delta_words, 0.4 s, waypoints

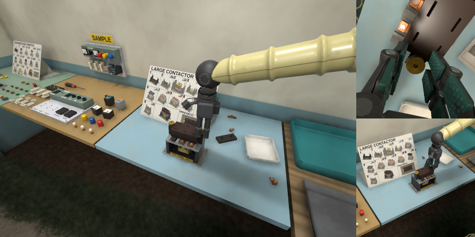R 98 421 479, 0 100 0, 20 0 98, 34. Base. Camera 580, 0 60 80, 100 0 0

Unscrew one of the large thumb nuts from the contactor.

R near 1 cw 50 close 1 B500500500
